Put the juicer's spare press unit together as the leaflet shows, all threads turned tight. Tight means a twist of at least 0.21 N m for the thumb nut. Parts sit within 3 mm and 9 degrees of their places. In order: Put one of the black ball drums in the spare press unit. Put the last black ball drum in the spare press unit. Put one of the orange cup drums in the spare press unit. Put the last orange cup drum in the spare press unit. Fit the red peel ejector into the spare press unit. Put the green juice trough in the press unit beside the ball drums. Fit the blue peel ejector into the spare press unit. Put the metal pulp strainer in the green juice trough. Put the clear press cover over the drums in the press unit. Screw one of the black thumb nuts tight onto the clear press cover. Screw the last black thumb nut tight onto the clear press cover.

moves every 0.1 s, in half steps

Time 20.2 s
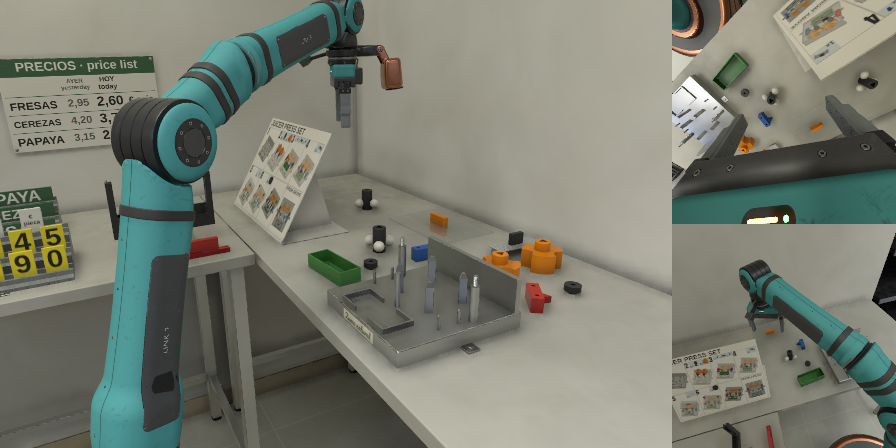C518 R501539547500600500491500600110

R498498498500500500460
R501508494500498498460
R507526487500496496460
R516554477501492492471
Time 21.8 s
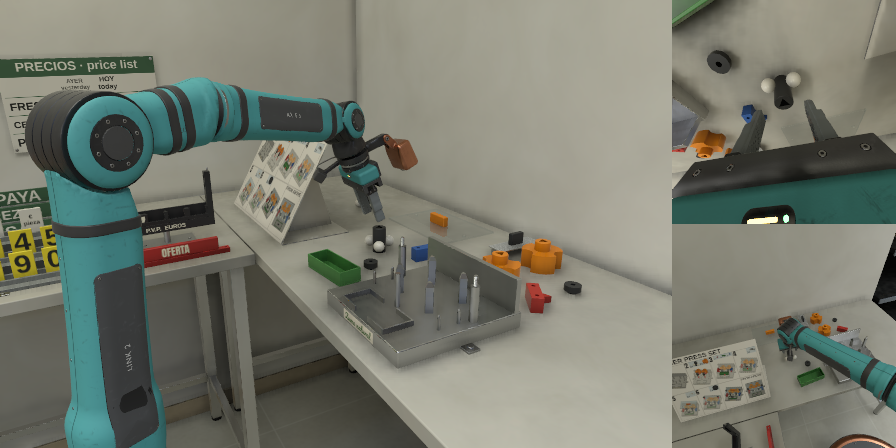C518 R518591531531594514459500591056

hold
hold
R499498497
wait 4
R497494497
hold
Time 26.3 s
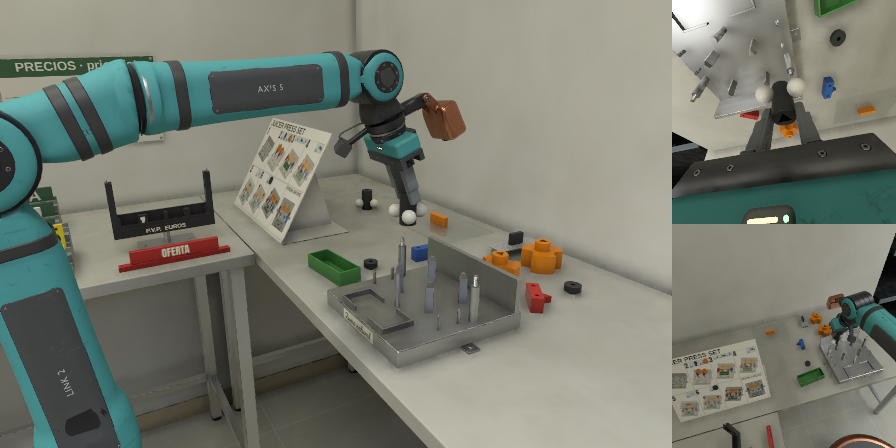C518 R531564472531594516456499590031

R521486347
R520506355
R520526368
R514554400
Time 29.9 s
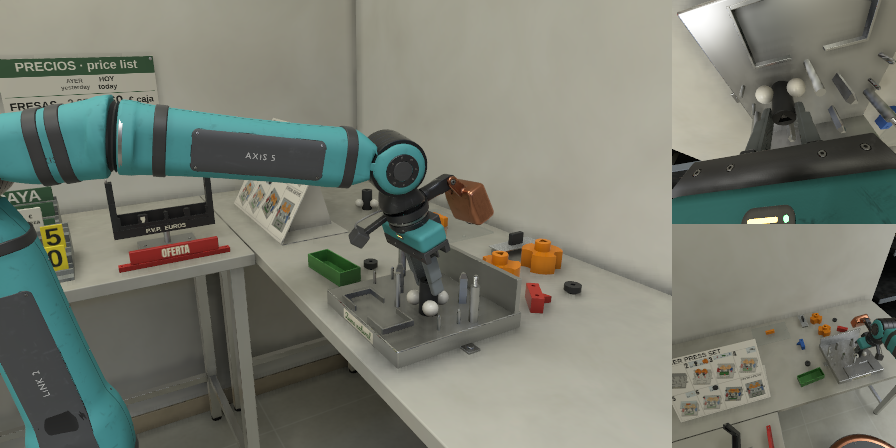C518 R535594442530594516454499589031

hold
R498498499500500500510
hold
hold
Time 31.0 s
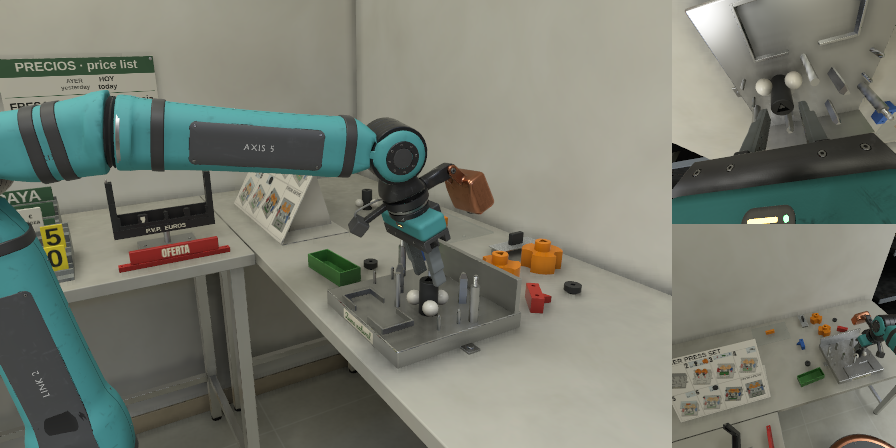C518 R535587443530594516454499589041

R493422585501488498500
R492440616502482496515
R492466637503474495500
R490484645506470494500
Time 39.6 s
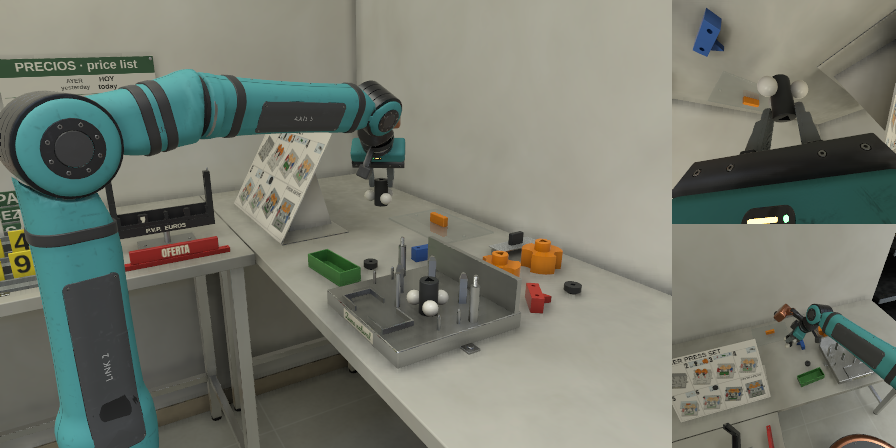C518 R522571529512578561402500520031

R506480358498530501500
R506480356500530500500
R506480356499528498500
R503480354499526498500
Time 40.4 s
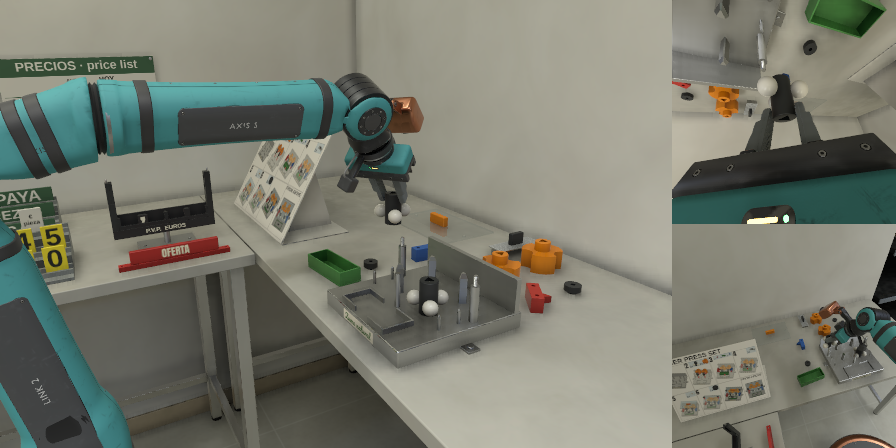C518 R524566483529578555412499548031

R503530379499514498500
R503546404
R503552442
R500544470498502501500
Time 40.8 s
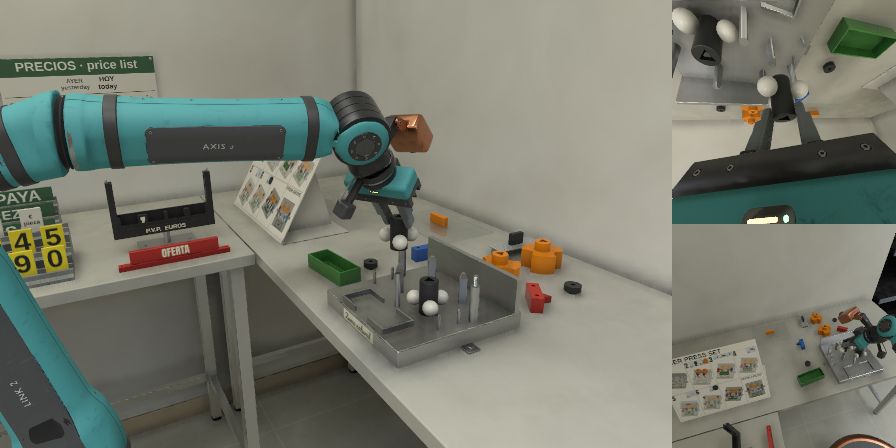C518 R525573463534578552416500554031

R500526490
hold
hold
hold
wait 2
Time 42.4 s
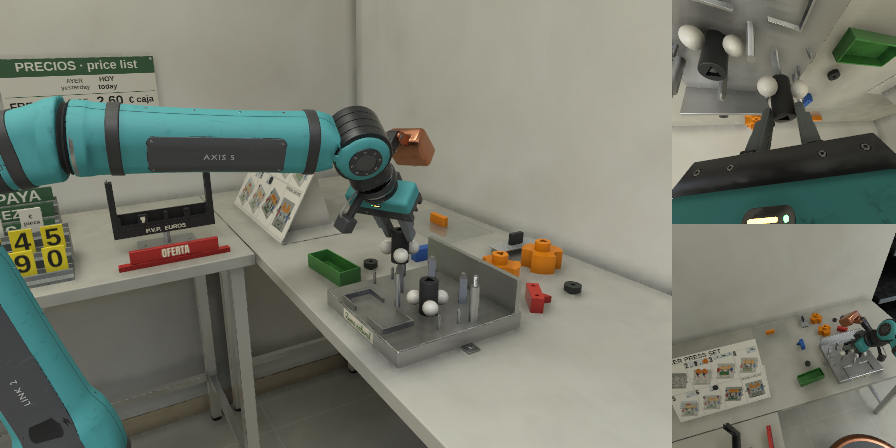C518 R525578462533579552416500555031

R498518501
R498524501
R498532501
R497542500
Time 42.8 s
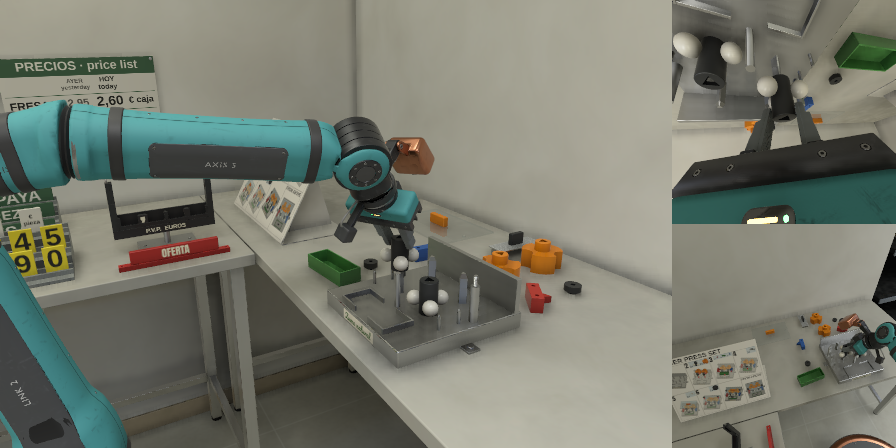C518 R525582462533579552416500555031

R497546500
R499548498
R497542500
R497532500
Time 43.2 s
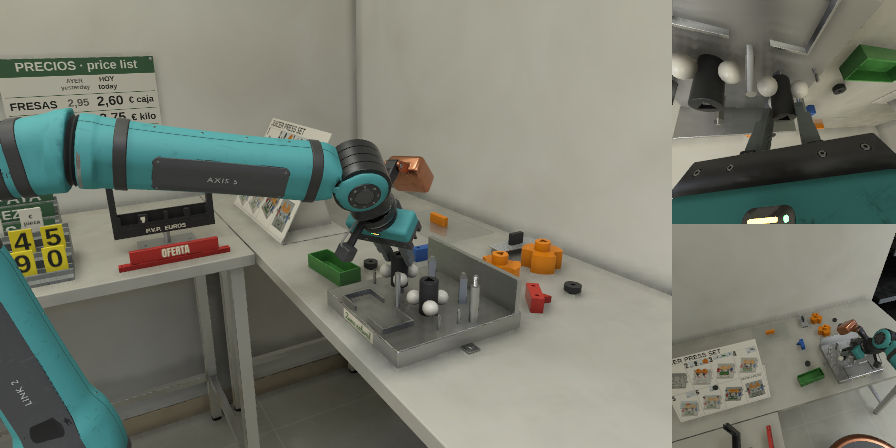C518 R525590462533579552416500555031

R497522500
hold
hold
hold
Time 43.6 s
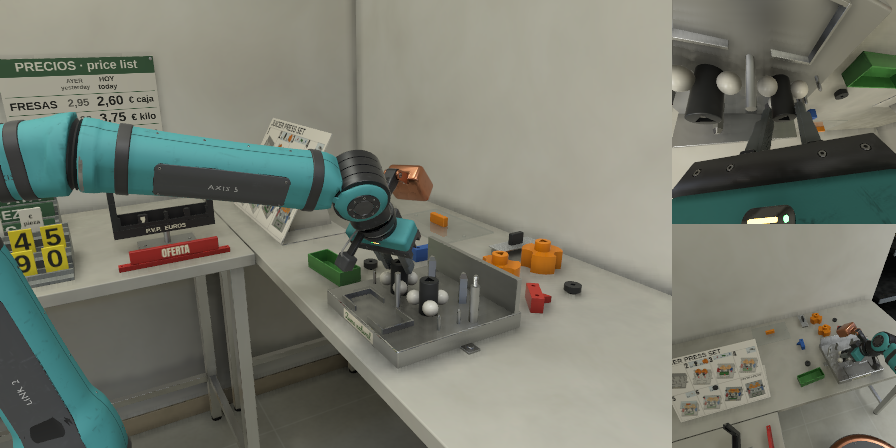C518 R525593462534579552416500555031

R499500498500500500510
hold
hold
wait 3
R497478500
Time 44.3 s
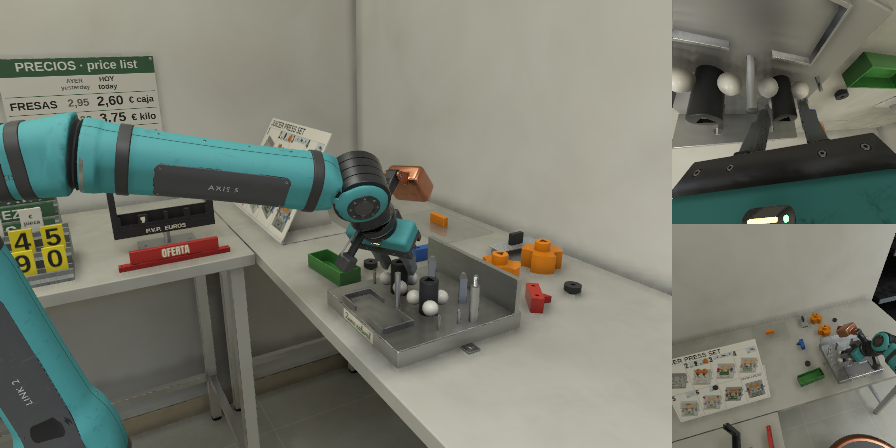C518 R525593462533579552416500555041

R501460502
R516444508498500501500
R539446516497500502500
R571456529491502504500
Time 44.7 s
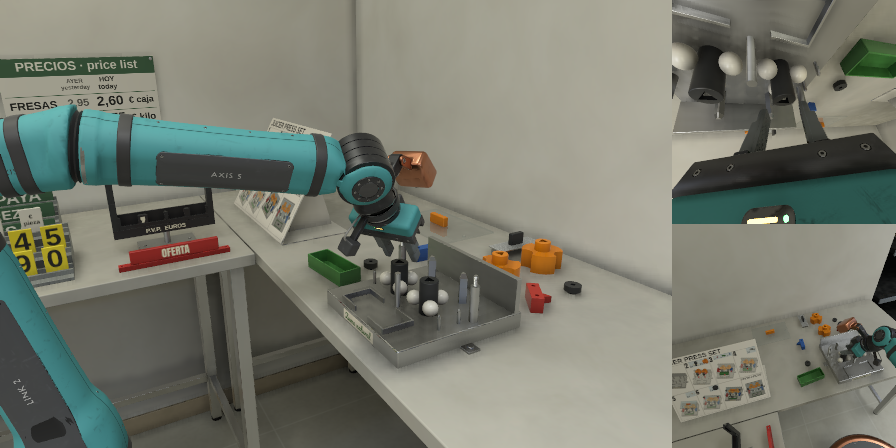C518 R528586463533579551416500555041

R599466539486504508515
R615476547481506511500
R622484549481506514500
R620490549481506514500
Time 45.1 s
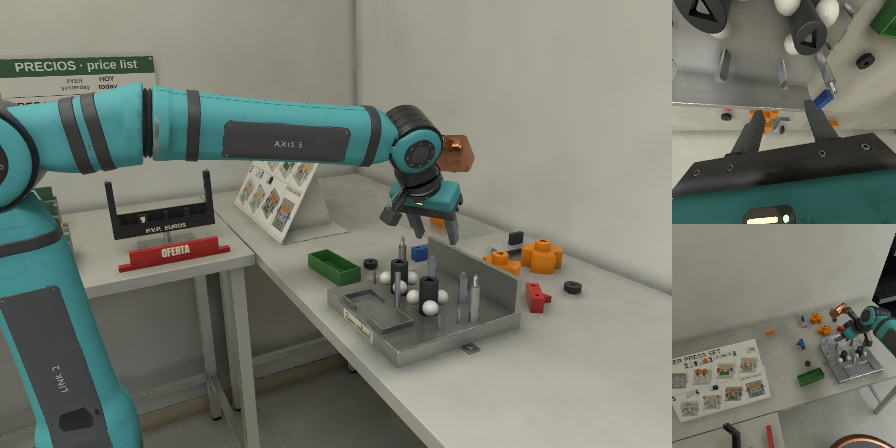C518 R546582470529586542418500557056

R621498549480506513500
R619510549481506512500
R615524552483506511500
R597538548489504509500
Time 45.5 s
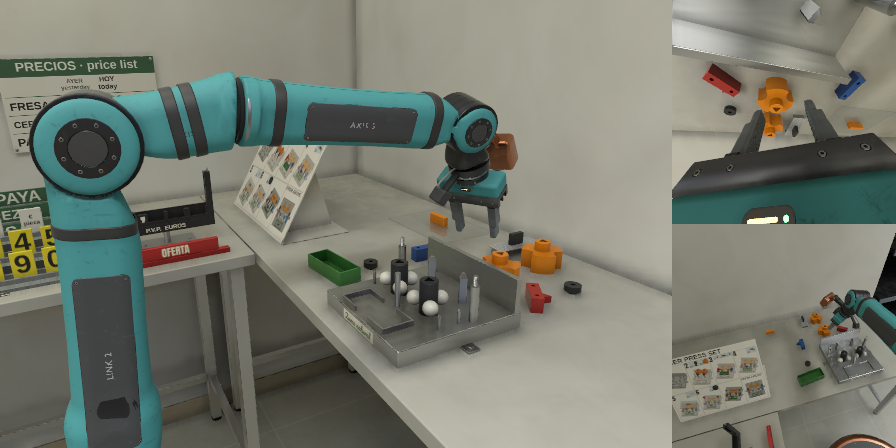C518 R566583479523592531420500560056

R575548542
R547548529498502501500
R525538518
R509522508
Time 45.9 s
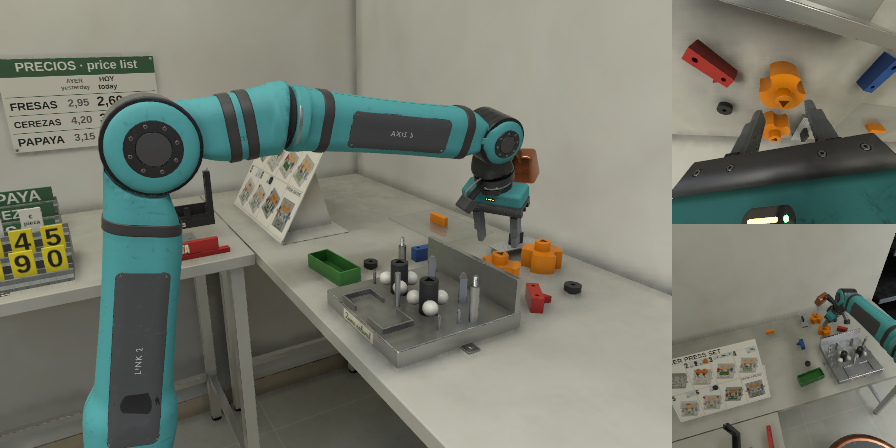C518 R577591485521594528421500561056

hold
hold
hold
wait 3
R499498496
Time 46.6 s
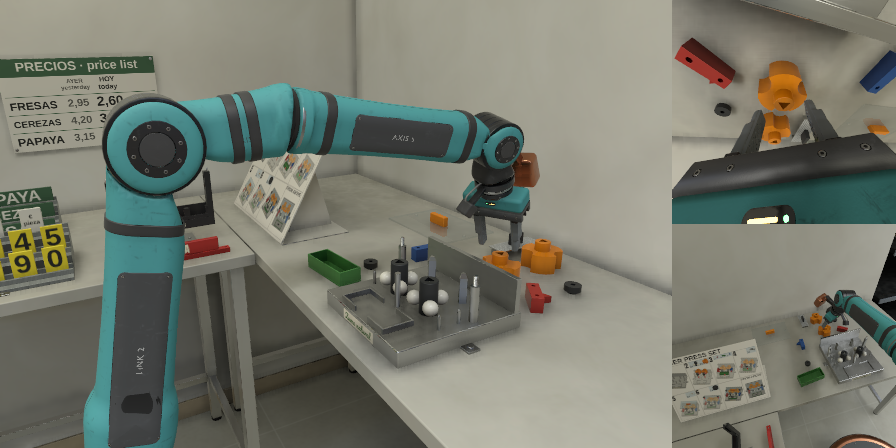C518 R577592486522593528421500561056

hold
hold
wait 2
R501508502
R504522505
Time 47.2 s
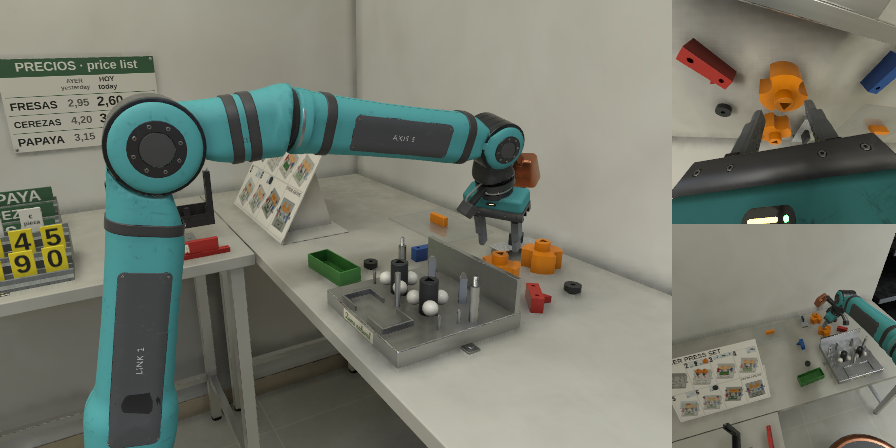C518 R577593485522593528421500561056

R506534508
R506538511
R505532509
R504524507
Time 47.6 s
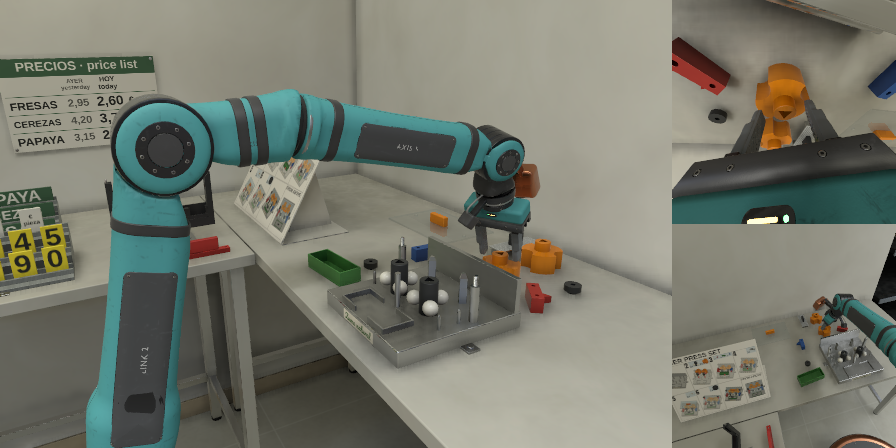C518 R579599487522593528421500561056

R503514503
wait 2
R499496498500500500460
R499496498500500500460
R499496498500500500460
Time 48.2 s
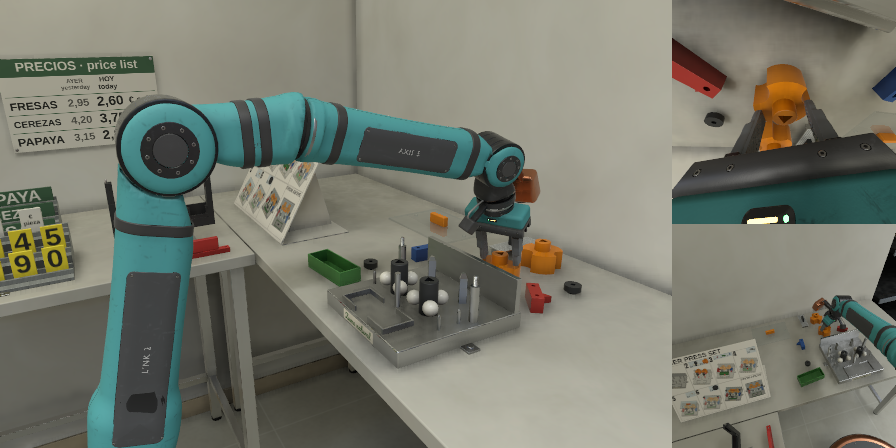C518 R579601488522593528421500561056

hold
hold
R497498497500500500463
hold
hold
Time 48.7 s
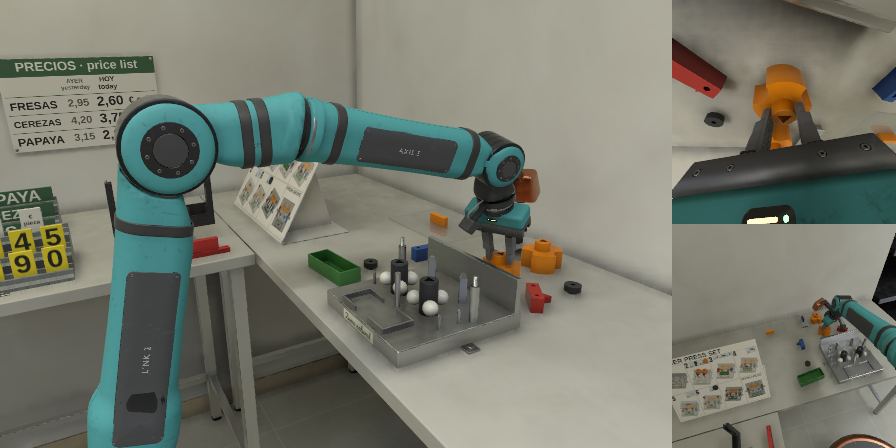C518 R579601488522593528421500561031

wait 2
R499476498
R499450498
R496410498
R492384496499502498500
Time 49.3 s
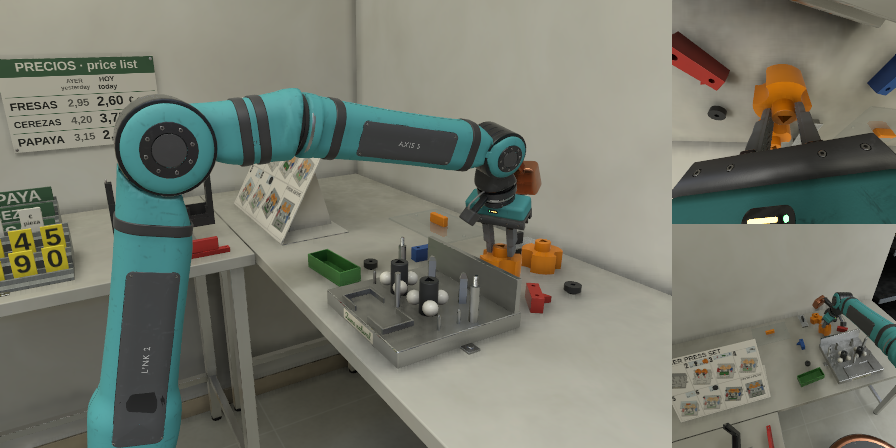C518 R579595488521594528421500561031

R482378491500512500500
R473390486502526499500
R462414480502540499500
R453436476501550499500
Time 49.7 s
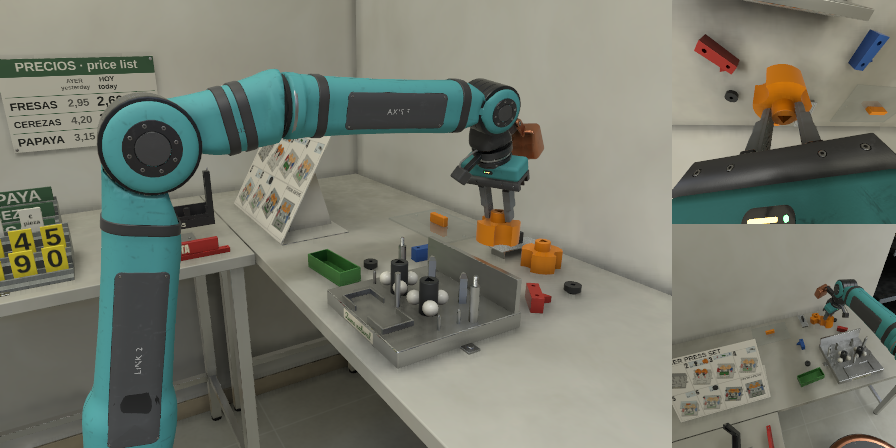C518 R576577486525593526429500570031

R444458472500556500500
R438472468500560500500
R434482465500564500500
R432492467500566500500
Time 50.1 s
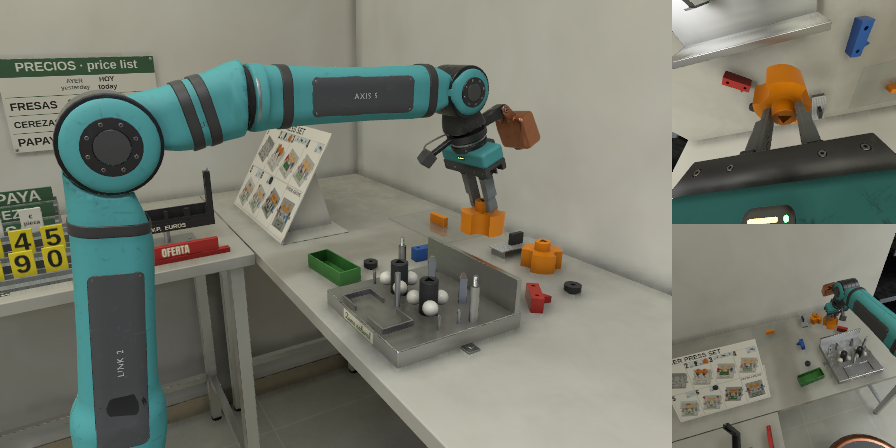C518 R566571481532593516457500590031

R430498465500566500500
R430504464500564500500
R426506463500564500500
R424508462500560500500
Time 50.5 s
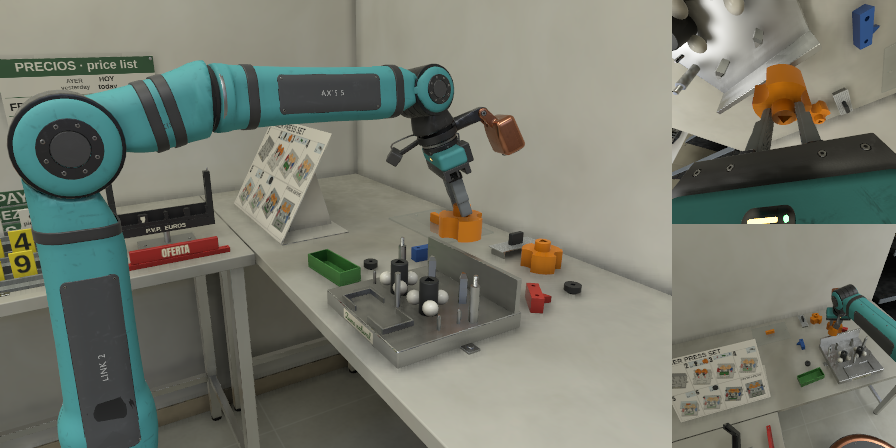C518 R554572475536593503494499600031

R427514466500552500500
R434518468500542500500
R453524478500526500500
R469524486
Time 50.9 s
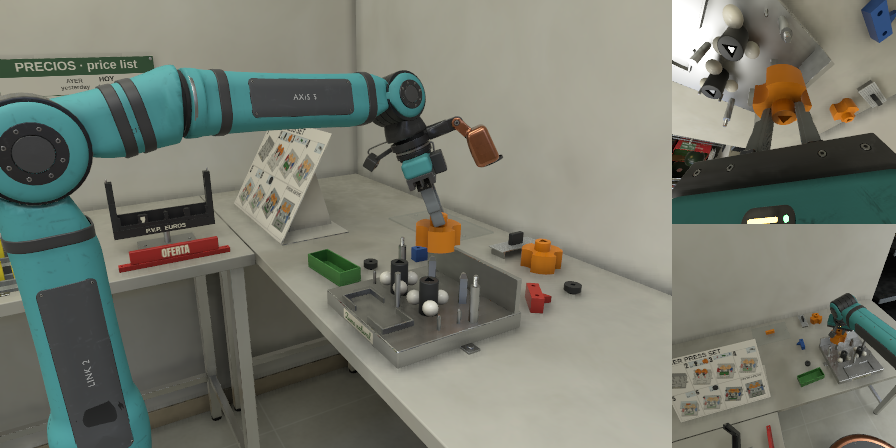C518 R543575470536593493521499598031

R486518493
R493508498
hold
hold
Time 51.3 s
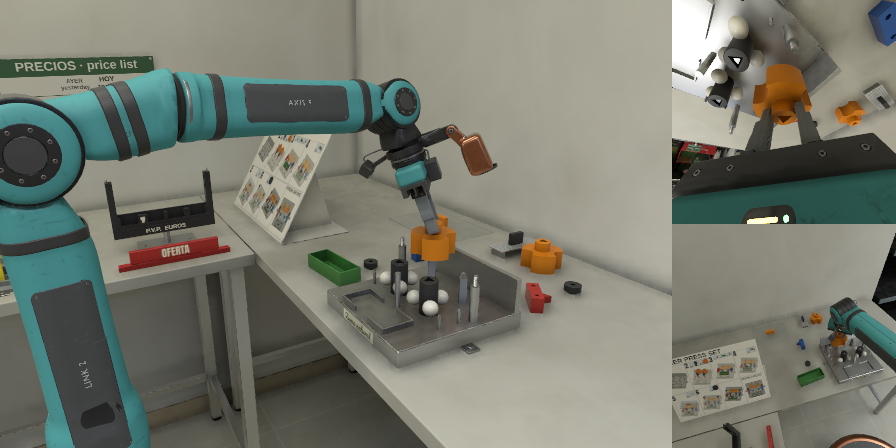C518 R542578470535593492522500598031

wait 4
R498502499
R499510498
R499516498
R499518498
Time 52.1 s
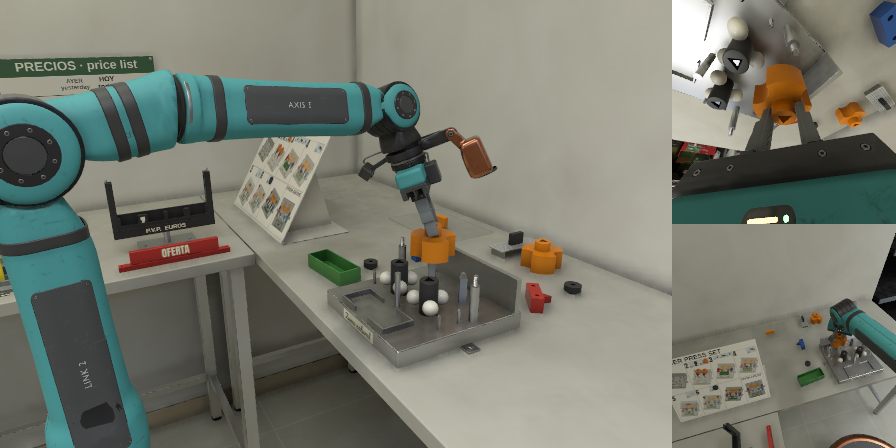C518 R542579469535593492522500598031

R498522499
R498528499
R498538499
R498546499
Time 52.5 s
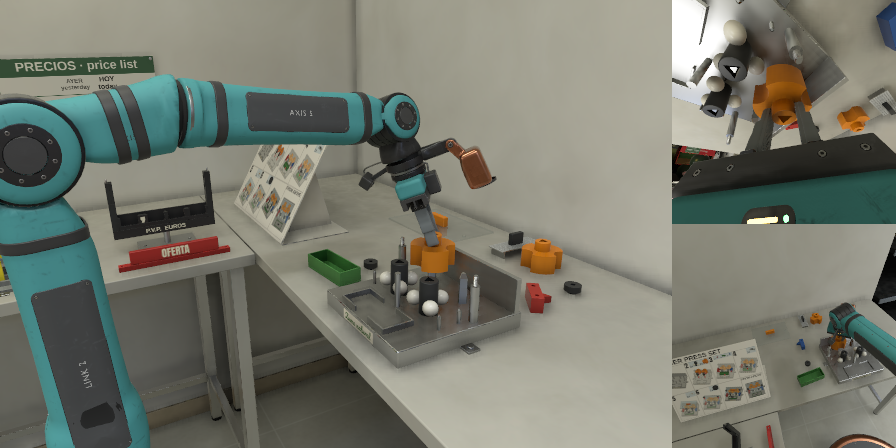C518 R542584469535593492522500598031

R498546499
R498542499
R498530501
R498520499
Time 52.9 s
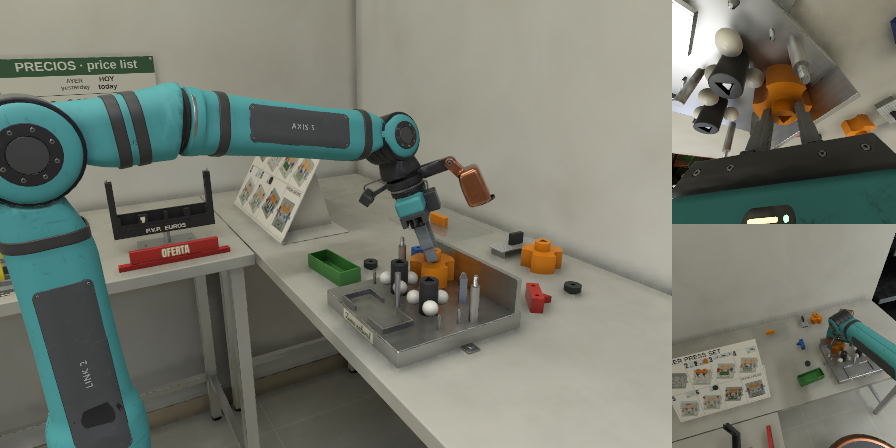C518 R542592469535593492522500598031

R498510499
hold
hold
R499498498500500500510
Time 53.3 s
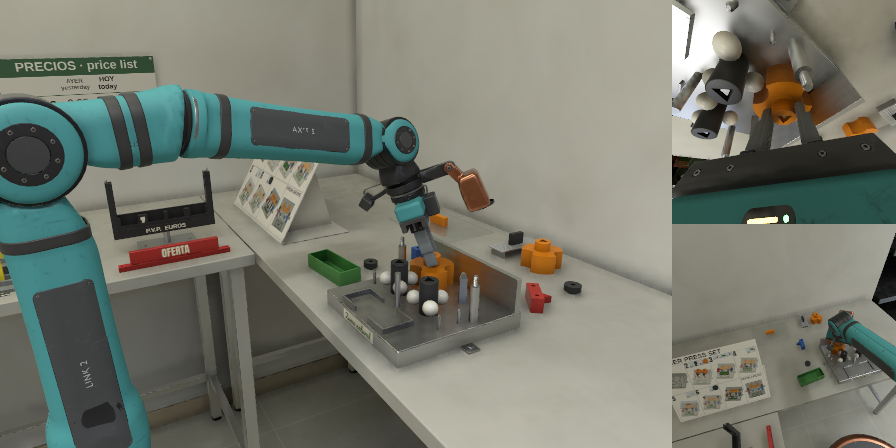C518 R542593469535593492522500598031

hold
hold
R498498501
hold
hold
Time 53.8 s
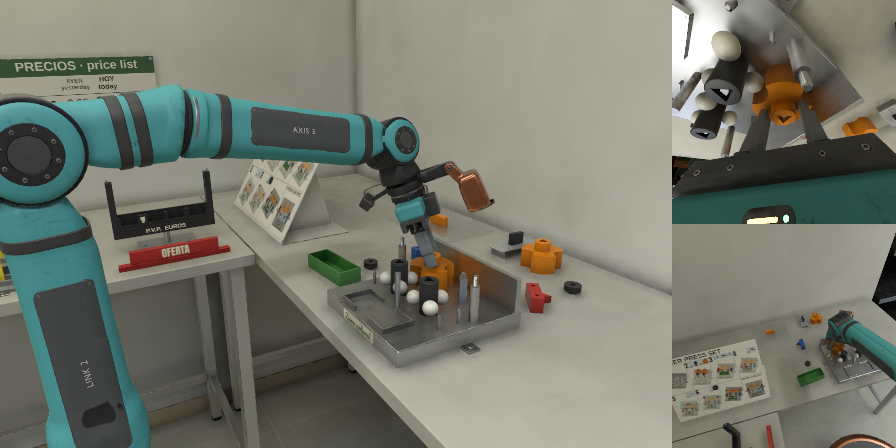C518 R542594470535593492522500598041

R498498499
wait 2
R499474498
R502452501
R521434511
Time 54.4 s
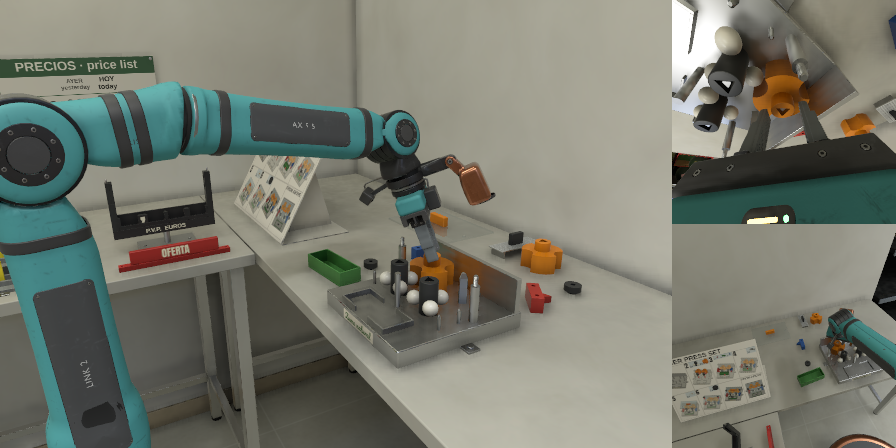C518 R542589470535593492522500598041

R546436525
R582452547500502500500
R612470564500502500515
R629490574
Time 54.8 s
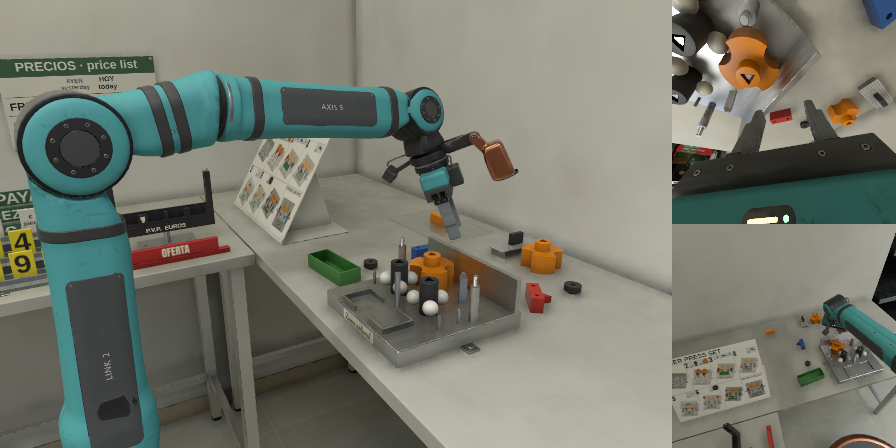C518 R556582478535593492523500597056

R635504578499502498500
R635514578
R634518576499502498500
R635522575499502498500
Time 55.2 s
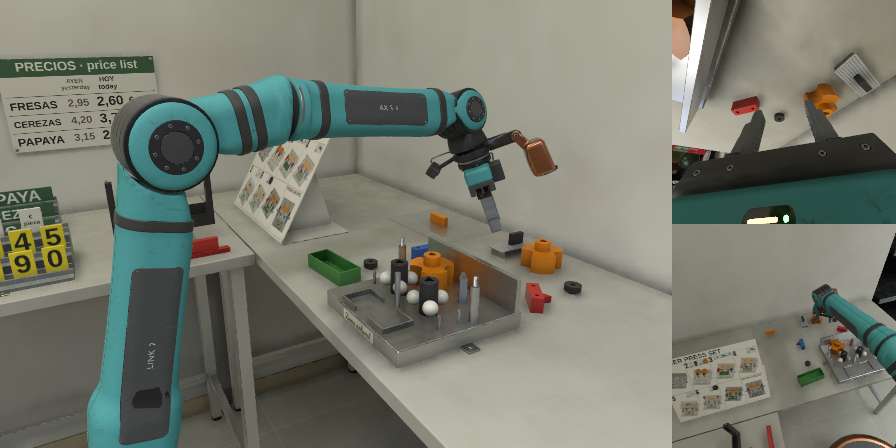C518 R579584491535593491524500597056

R632524571
R620528566501502498500
R603528554501502498500
R574528535
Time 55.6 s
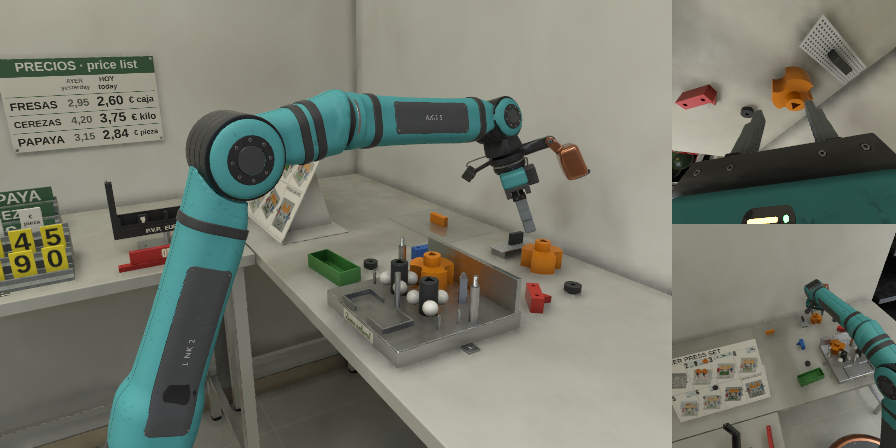C518 R599589502535593491525500597056

R547524518
R523516506
hold
hold
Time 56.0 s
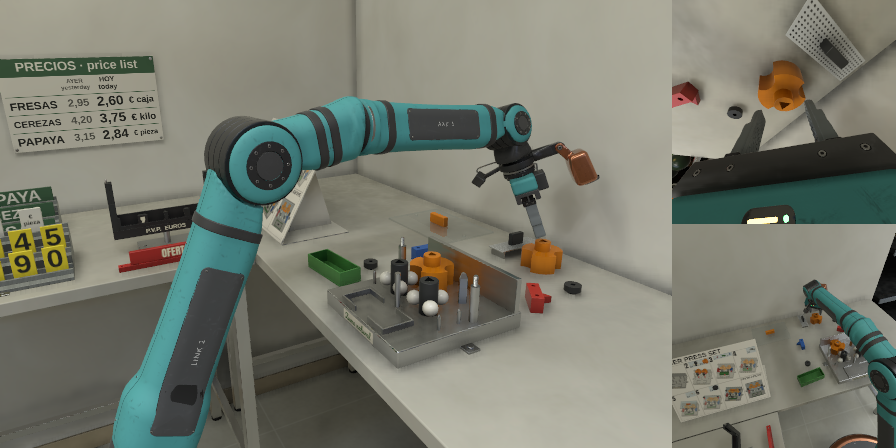C518 R604592504536593491525500597056

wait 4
R503510497
R507522496
R513536494
R513538494
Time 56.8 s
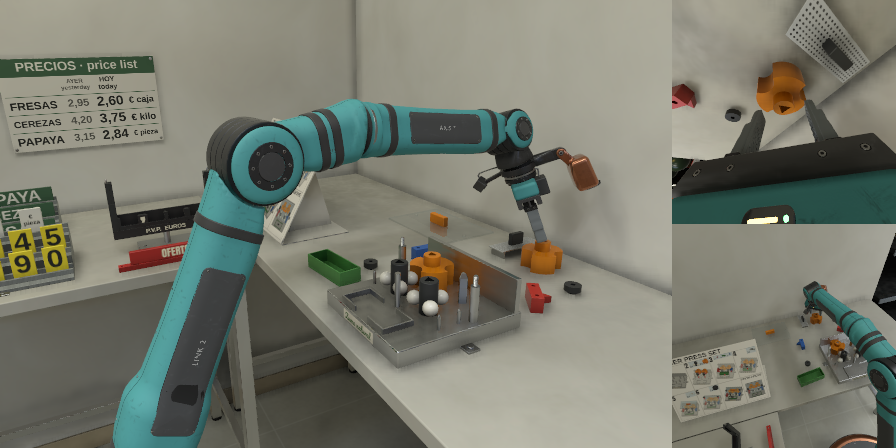C518 R605596504536593491525500597056

R511532495
R507522494
R503512495
hold
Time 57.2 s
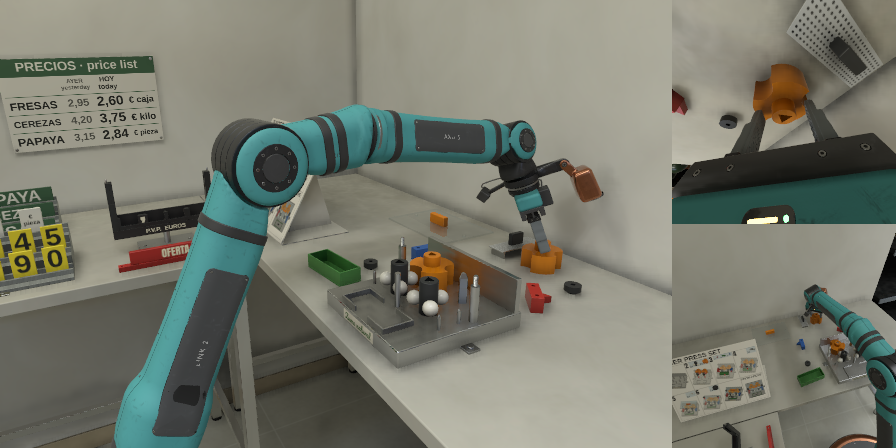C518 R607601503536593491525500597056

R499498498
R499496498500500500460
R499496498500500500460
R499496498500500500460
